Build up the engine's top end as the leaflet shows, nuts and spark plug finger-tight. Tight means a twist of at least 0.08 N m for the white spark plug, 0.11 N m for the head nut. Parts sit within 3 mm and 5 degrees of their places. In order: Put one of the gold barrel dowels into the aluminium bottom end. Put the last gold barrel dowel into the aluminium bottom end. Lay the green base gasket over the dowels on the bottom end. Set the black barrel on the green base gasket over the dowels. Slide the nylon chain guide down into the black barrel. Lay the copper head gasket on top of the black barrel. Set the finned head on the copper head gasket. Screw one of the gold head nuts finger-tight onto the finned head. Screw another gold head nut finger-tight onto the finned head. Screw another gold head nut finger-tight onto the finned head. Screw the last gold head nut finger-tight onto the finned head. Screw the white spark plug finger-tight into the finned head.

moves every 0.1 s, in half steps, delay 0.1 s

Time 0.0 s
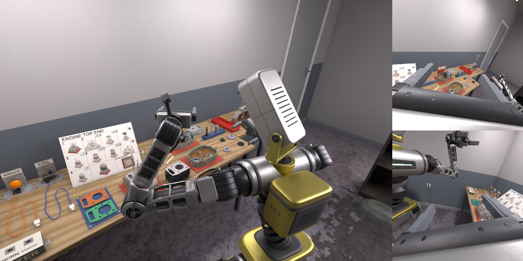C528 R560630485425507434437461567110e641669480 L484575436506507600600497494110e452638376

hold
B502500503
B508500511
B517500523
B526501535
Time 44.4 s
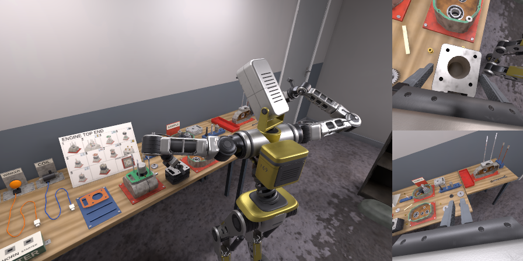C528 R628612576454557568583500556013e705612501 L477704506537586534568500427110e458613428

L498510500
hold
hold
L500498500500500500460
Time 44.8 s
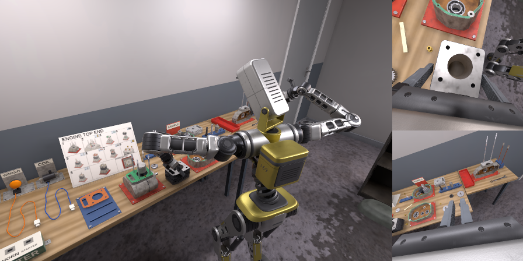C528 R628612576454557568583500556013e705613501 L476707506536587534568501427110e458612432

L500498498500500500460
L500500500500500500460
L500500500500500500490
L500500500500500500490
L500500500500500500490
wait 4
L500486500e502488498
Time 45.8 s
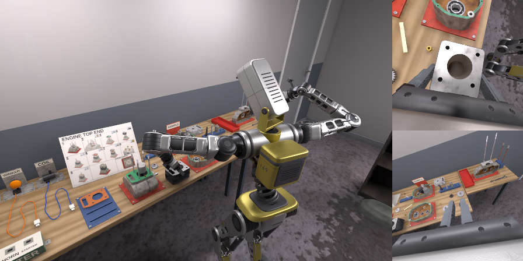C528 R628612576454557568583500556013e705613501 L476706505536587534568500427098e458612432

L500468500e504476492
L500434502e507476472
L500408504
L496392496
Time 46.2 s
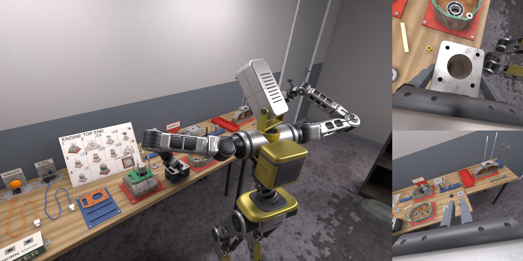C528 R628612576454558568583500556013e705613501 L476702505536587533568499427098e458609430

L496398492504502498500e514488449
L496400490e519454469
L493398480e527434471
L487390469502502500500e534436463
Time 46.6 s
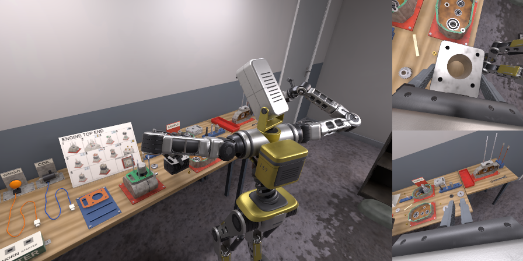C528 R628612576454557568583500556013e705612501 L475683502537587533567499426098e461603420

L484392457e542436454
L478398445504502500500e548440450
L473406435504502500500e552450444
L469412427e554460444
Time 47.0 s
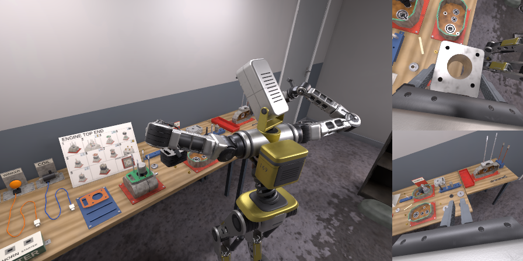C528 R628612576454557568583500556013e705613501 L472663493537587532566499425098e469590410

L463422420502502500500e550472450
L455430418e546480456
L447442418e537486466
L437452421e523496475
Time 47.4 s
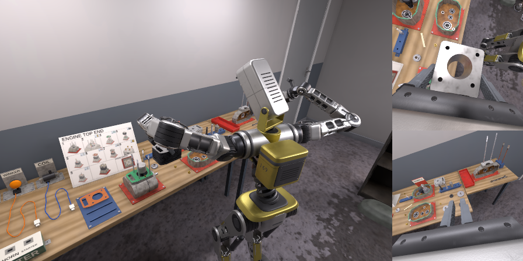C528 R628612576454557568583500556013e705613501 L464649477538587532565499424098e479583399

L421464433e500508492
L416478448e482518505
L431504471e473522513
L456516490e475520513
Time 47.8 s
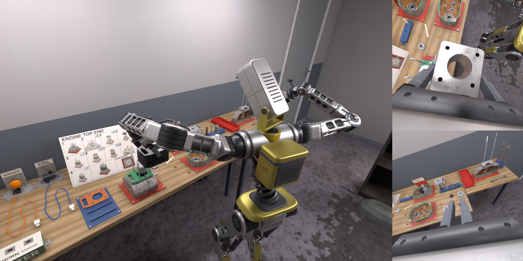C528 R628612576454557568583500556013e705612501 L448644463538587532565500424098e480585397

L480506499e486512509
Le496504504
hold
hold
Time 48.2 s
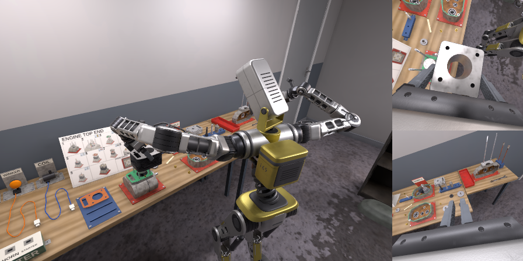C528 R628612576454558568583500556013e705613501 L442648462538587532565500424098e477588399

hold
hold
L502486500
hold
hold
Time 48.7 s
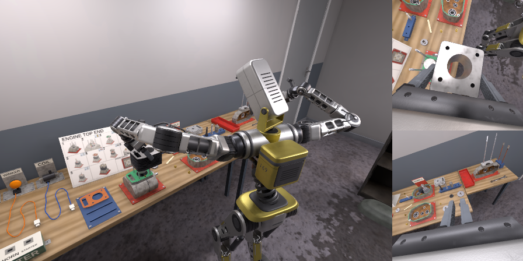C528 R628612576454557568583500556013e705613501 L442647462538587532565500424098e477588399

L502488498
hold
hold
L502490498502500498500
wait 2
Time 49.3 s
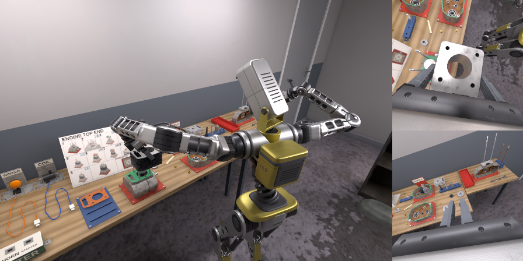C528 R628612576454557568583500556013e705613501 L442647462538586533565500424098e477588399

hold
hold
L483482513
L465474531
L450478548502502498500
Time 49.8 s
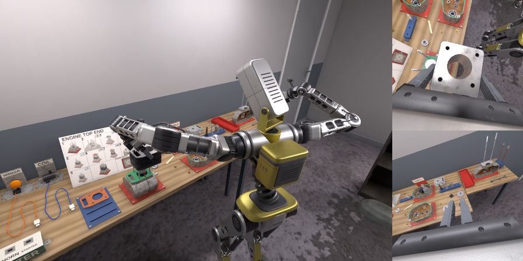C528 R628612576454557568583500556013e705613501 L440646464538586533565500424098e476588400

L448488556
L454494556504500498500
L462494550
L470496545
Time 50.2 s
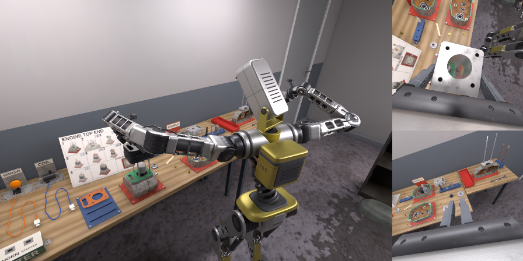C528 R628612576454558568583500556013e705613501 L430646475540586532564499424098e466597411

L474500541504500500500
L481504533
L491504520
L502502506
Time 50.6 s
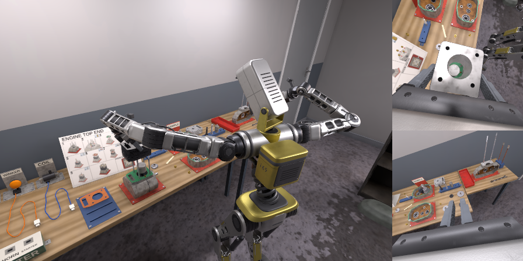C528 R628612576454558568583500556013e705613501 L424649483540585533565500424098e462599422

L504506500
L502506498
L500500498
hold
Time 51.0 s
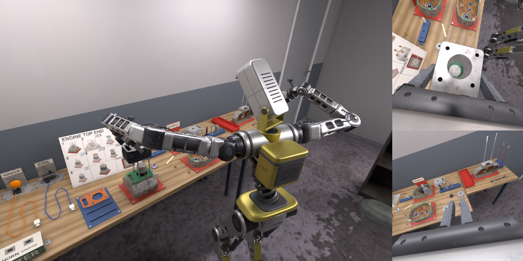C528 R628612576454557568583500556013e705613501 L425653483540585534565500424098e461601422

hold
L502516500
L502544500
L500562498
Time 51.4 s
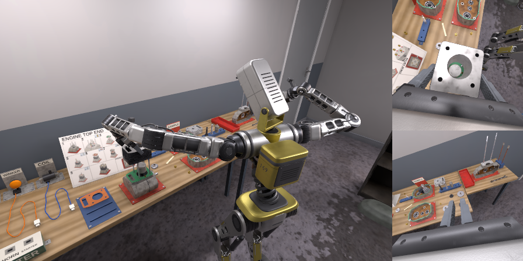C528 R628612576454557568583500556013e705613501 L425656483539586534565500424098e461601422

L500558498
L500554500
L500554500
L500556500
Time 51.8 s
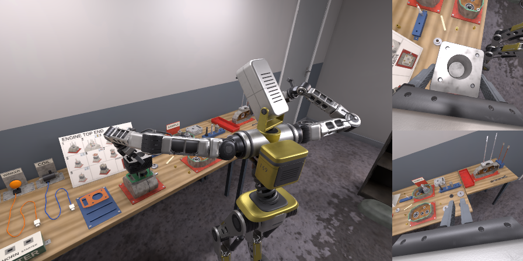C528 R628612576454557568583500556013e705613501 L425671483540585534565500424098e460607423

L498556500
L500534500
L500516500
L500498500
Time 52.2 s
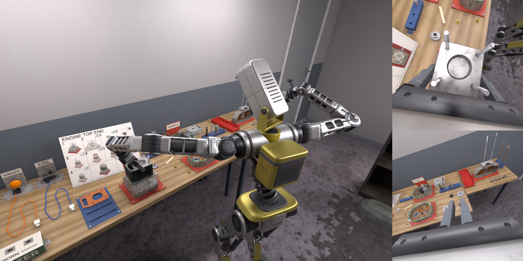C528 R628612576454558568583500556013e705613501 L425683483540585533564500424098e459610426

hold
hold
L500500502500500500512
hold
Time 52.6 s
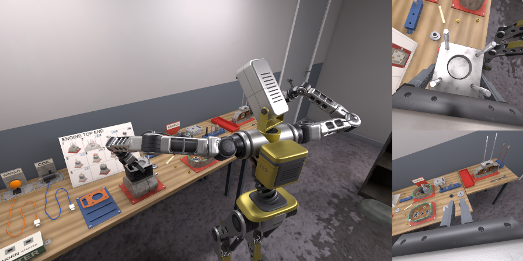C528 R628612576454557568583500556013e705613501 L425683483540585534564500423098e458610426

hold
hold
L498486492
L496452492
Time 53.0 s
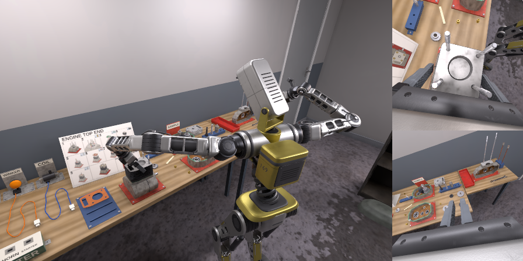C528 R628612576454557568583500556013e705613501 L425683483540585534564500423110e458610427

L492428492500498500500
L490422492498498502500
L490420494496496502500
L492410498496496502500
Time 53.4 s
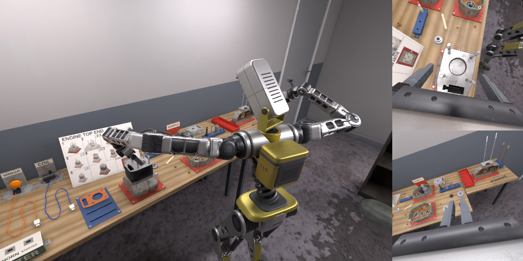C528 R628612576454557568583500556013e705613501 L423668482539586534565500424110e460607423

L494406508498496502500
L499408522498494502500
L509436520
L524476503500496500500e505506468
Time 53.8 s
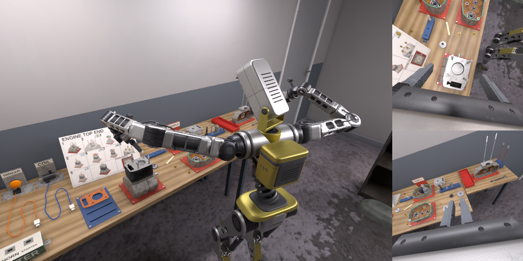C528 R628612576454557568583500556013e705613501 L422649485536587534568500427110e461599424

L535508487
L539516486502496500500e509536440
L537514482e516512449
L533508471502498498500e522486455
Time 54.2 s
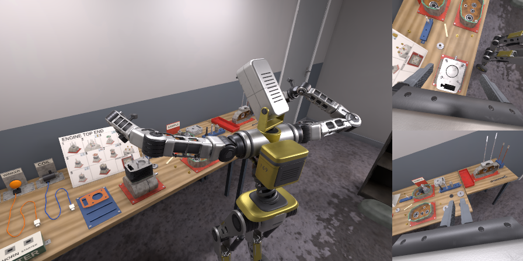C528 R628612576454557568583500556013e705612501 L429650482535587535570501429110e462603415

L528506461
L528508457502496498500
L528510455
L528508453500498498500
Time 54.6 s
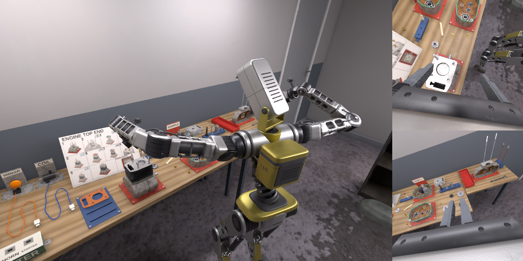C528 R628612576454557568583500556013e705612501 L435651474535586537572501431110e468598406

L519506467500498496500
hold
L500502498500500500500
L500500500
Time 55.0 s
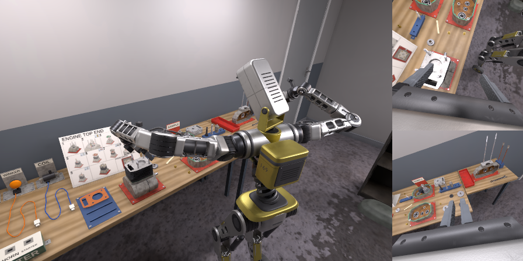C528 R628612576454557568583500556013e705612501 L439652469536585538573500431110e472594401

hold
hold
hold
L498502500
L498504500
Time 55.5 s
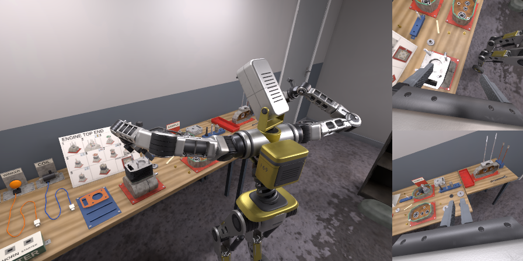C528 R628612576454557568583500556013e705612501 L439652469536585538573500431110e473594401

hold
hold
hold
B501500498
B508500488
